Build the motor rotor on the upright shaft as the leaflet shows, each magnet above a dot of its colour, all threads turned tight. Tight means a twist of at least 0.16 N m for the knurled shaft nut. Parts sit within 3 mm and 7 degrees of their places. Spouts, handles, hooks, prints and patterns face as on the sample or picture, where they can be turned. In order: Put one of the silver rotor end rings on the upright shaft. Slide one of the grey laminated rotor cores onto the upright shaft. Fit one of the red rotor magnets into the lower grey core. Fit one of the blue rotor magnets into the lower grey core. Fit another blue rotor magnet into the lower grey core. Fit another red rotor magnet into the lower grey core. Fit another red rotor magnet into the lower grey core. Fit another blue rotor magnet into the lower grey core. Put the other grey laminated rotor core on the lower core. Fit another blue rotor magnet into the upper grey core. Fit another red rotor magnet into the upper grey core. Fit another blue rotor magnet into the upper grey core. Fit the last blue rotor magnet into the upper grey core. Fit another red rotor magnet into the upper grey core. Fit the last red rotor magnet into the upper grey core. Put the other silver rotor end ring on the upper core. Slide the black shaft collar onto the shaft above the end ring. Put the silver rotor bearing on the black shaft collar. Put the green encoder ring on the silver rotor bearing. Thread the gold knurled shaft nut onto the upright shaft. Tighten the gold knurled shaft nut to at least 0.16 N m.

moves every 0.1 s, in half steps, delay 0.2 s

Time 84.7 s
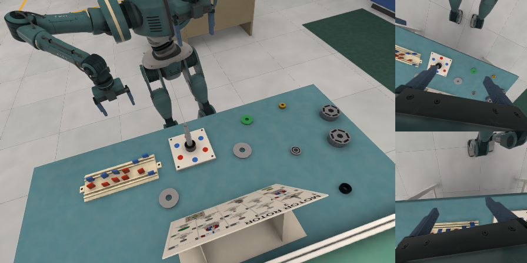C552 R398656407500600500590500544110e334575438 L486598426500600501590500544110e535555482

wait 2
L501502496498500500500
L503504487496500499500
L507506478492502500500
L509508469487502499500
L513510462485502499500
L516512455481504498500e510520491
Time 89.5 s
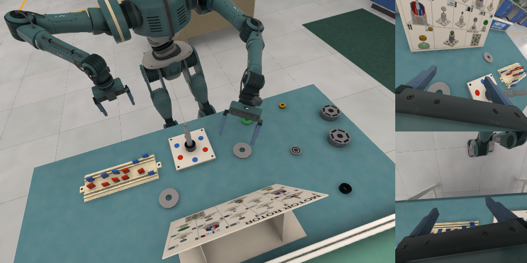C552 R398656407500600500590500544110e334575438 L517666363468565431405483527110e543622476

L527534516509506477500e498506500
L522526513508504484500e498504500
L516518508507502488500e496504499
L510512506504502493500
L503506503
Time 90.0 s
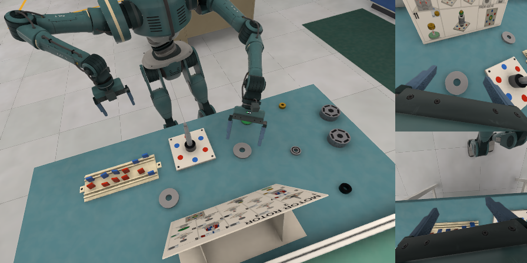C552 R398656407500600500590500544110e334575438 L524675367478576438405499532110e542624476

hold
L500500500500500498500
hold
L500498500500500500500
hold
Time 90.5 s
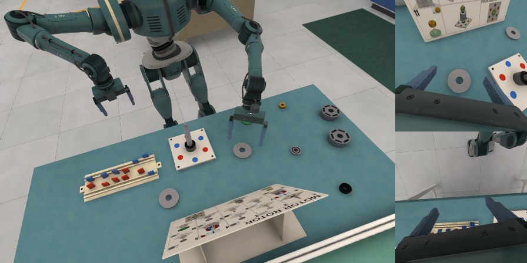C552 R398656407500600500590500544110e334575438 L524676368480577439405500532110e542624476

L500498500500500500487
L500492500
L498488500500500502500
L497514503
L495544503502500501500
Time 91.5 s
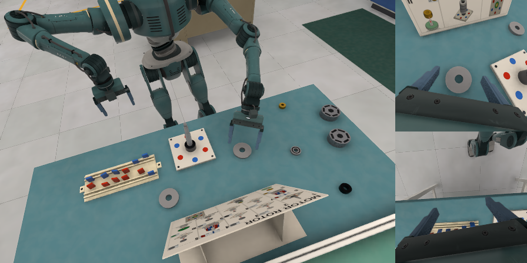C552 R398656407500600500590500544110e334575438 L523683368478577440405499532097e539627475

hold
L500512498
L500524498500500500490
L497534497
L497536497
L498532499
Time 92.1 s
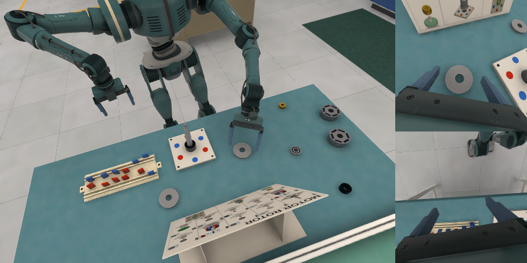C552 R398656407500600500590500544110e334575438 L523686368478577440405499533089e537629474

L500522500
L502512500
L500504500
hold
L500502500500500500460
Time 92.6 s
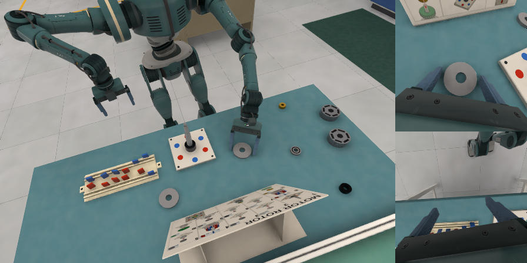C552 R398656407500600500590500544110e334575438 L523692368479577440405499532087e534631473

L500502500500500500460
L498502500500500500460
L496502501500500500460
L498502500500500500490
L500502500500500500490
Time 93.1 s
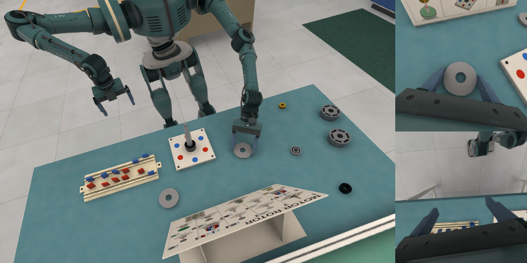C552 R398656407500600500590500544110e334575438 L523692368479577439405500532075e534631474

L500502500500500500490
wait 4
L502482500
L500460500500502500500
L500428500500504500500
L498406500500504500500
L490396500500506500500
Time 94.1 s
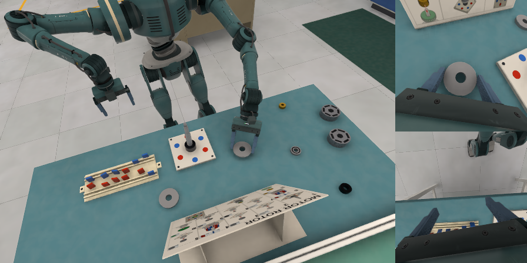C552 R398656406500600501590500544110e334575438 L523687368479577440406500533075e538628475

L476396502500508502500
L456402505500508502500
L440412506500508500500
L424428508500510500500
L412440511500512500500
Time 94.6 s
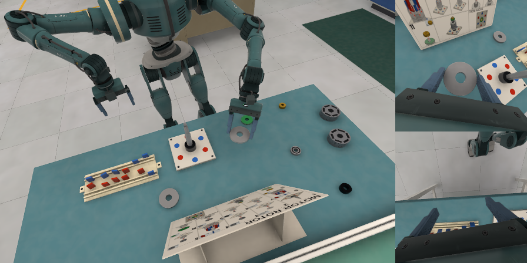C552 R398656407500600501590500544110e334575438 L514658369474577442408499539075e544616474

L402450511500512500500
L400458512498512500500
L398464512500512500500
L402466511500512500500
L406478511500512502500
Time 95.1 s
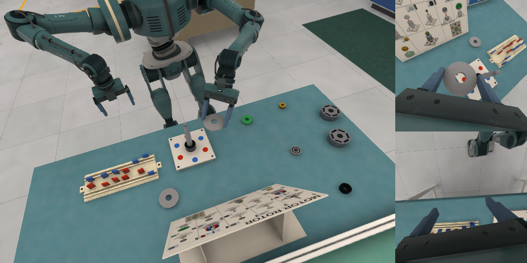C552 R398656407500600501590500544110e334575438 L491646371469577444412500548075e539611469

L414490511500510502500
L442508508500506500500
L472522503
L492518500
L500506500
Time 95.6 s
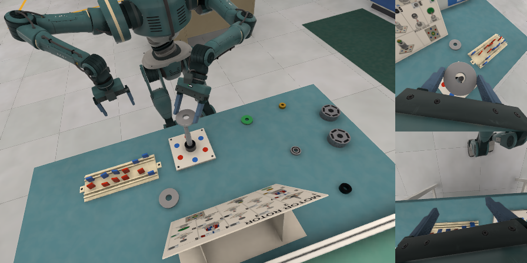C552 R398656407500600501590500544110e334575438 L470643374464577447417499555075e531610465

hold
hold
L498508500
L498518500
L498524500
L500524500
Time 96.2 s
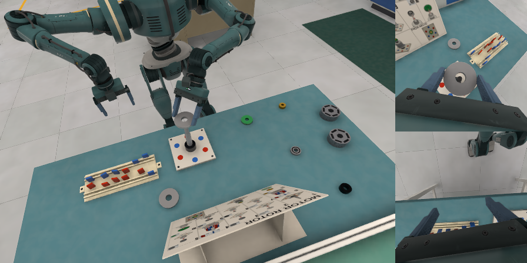C552 R398656407500600500590500544110e334575438 L469646374464577447417499555075e531612465

L500524500
L500526500
L500528500
L500530500
L500536500
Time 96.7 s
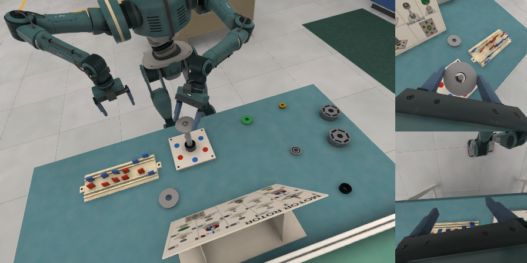C552 R398656407500600500590500544110e334575438 L469653374464577447417499555075e531615465

L500544500
L500548500
L500548500
L500546500
L500548502
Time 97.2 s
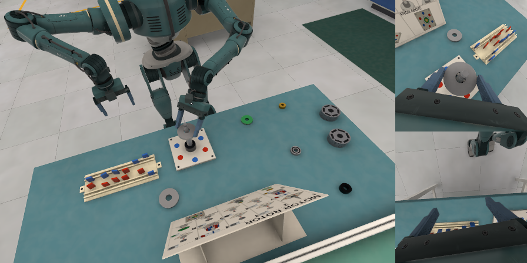C552 R398656406500600501590500544110e334575438 L469665374464577447417499555075e529621466

L500546500
L500546500
L500542500
L500538500
L500528500
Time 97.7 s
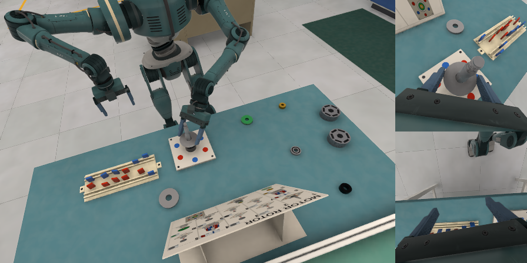C552 R398656406500600500590500544110e334575438 L469678374464577447417499555075e527627468

L500518502
hold
hold
L500500500500500500500
hold
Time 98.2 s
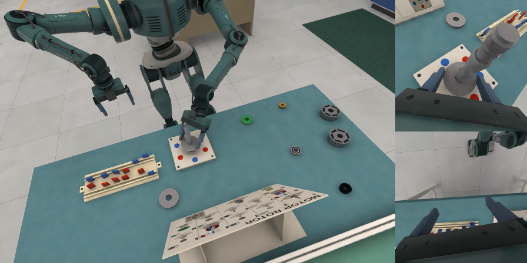C552 R398656407500600500590500544110e334575438 L469683374464577447417499556075e525629468

hold
hold
L500500498500500500516
hold
L500500500
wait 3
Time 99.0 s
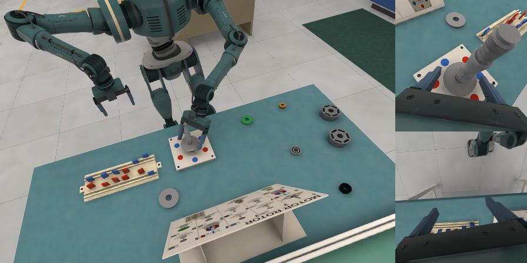C552 R398656407500600501590500544110e334575438 L469683374464577447417499556091e525629468

L510498516
L525496533500498500500
L547490550500496500500
L564486561500492500500
L581486561500488500500
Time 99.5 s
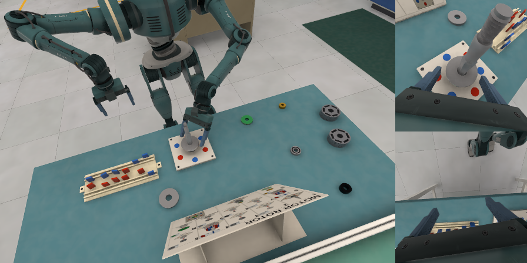C552 R398656407500600501590500544110e334575438 L474681380465577446416500554091e534629473

L590488556500484502500
L596492549500482502500
L601494541502480500500
L604494537502478500500
L605496534500478500500e546486563
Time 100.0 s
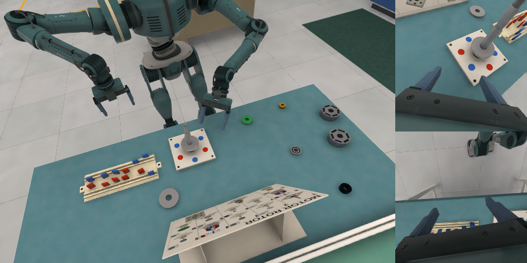C552 R398656407500600501590500544110e334575438 L499679395473577442409499541091e554628490

L605498534500478500500e542484562
L606498536500476500500e537484561
L606498536500476500500
L603496535500478500500
L603496535500478500500
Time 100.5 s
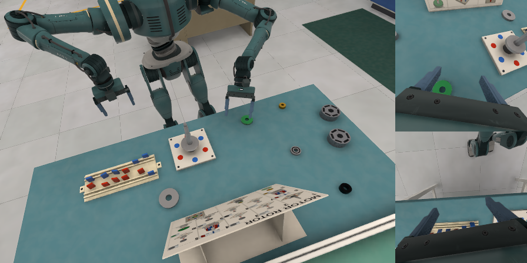C552 R398656407500600501590500544110e334575438 L528678405487577437402499520091e565625508

L603496535500476500500
L605496534501476498500
L607496536501478498500
L606496536500478500500e512478542
L603496535500478500500e509480539
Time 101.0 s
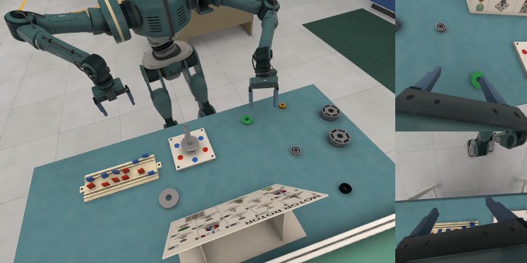C552 R398656407500600501590500544110e334575438 L556676414501577436400500498091e570621522

L599496534500480500500e508482533
L590496534500484500500
L568496527500488500500
L543498516
L520500507
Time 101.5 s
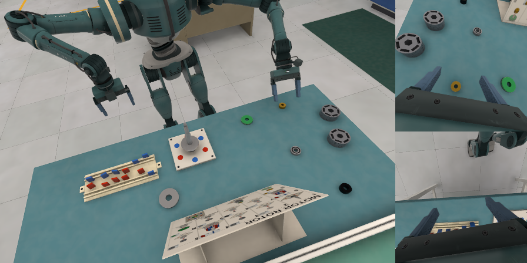C552 R398656407500600500590500544110e334575438 L581675423511577437402499481091e572616531

hold
hold
hold
B504499498
B514496492
B528493483
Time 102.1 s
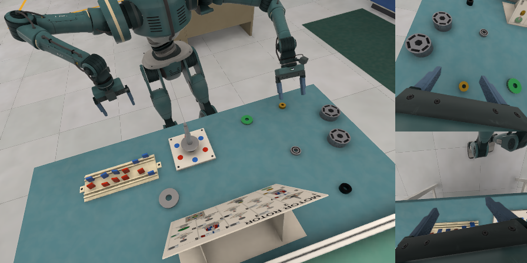C552 R398656407500600500590500544110e334575437 L584675424512577437402500481091e572616531

B542489475
B551486470
B555484469
B553485469
B547487472
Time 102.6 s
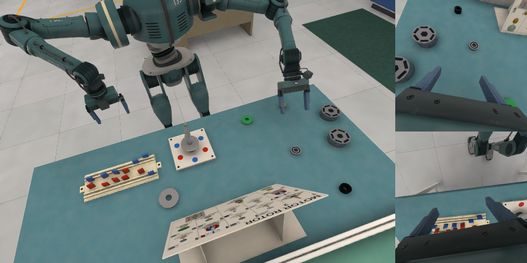C552 R392656390500600500593500537110e331575424 L579675392506577437401499489091e576616496

B536490478
B523494486
hold
hold
L501496504 B500500500
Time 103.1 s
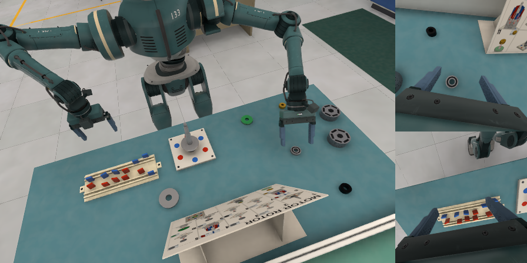C552 R385656373500600501596500529110e328575415 L572676360501577437400500497091e577616468

L509488502500498500500
L521482501500494500507
L546482513500486500500
L572486526500480500500
L587496526500474500500
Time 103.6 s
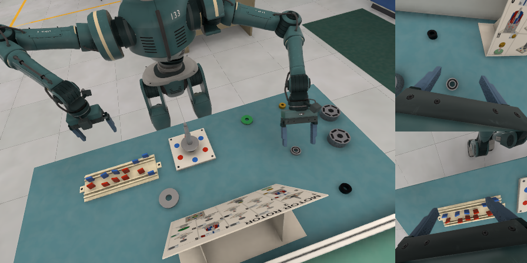C552 R385656373500600501596500529110e328575415 L575673361503577436400500494097e578614470

L593504527500472500500
L595506528500472500500
L598506530500472500500
L596508530500472498500
L591512529500474498500
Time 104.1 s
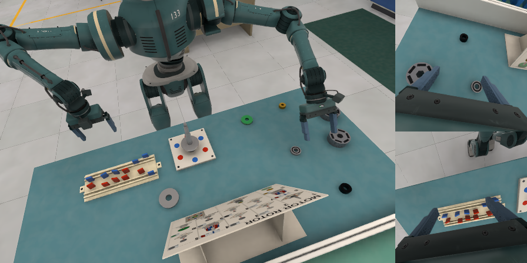C552 R385656374500600500596500529110e328575415 L599672368519577439405499470098e579613475

L585516529500476500500
L574520523500478500500
L549524515500484500500
L522524507
L509514502500498498500
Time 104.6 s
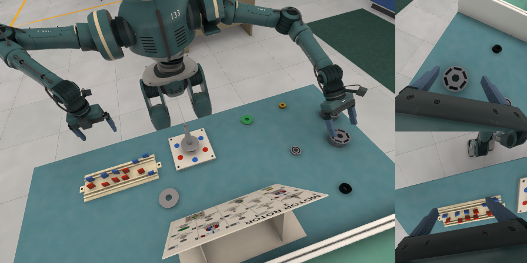C552 R385656374500600500596500529110e328575415 L622677375532577445414500449098e578615473

hold
hold
hold
L493514498
L486528495500500500490e498502492
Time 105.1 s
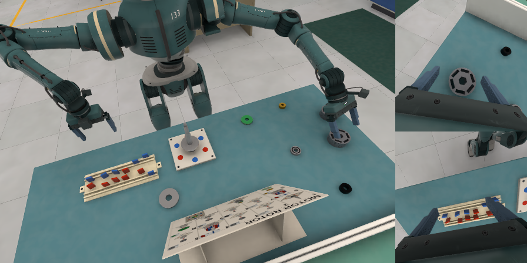C552 R385656374500600500596500529110e328575415 L624679376534577445415500448098e578616473

L486538495
L493538496
L496536499
L498528500
L500516502
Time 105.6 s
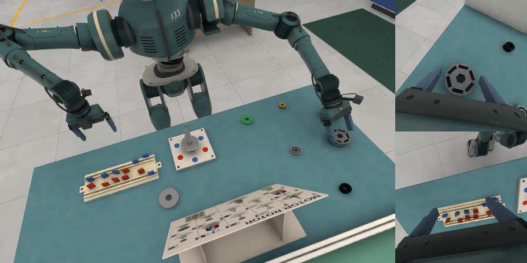C552 R385656374500600500596500529110e328575415 L621687375534577446415500448088e577618470

hold
hold
L500500500500500500460
L500500500500500500460
L500500500500500500460
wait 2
L500500500500500500460
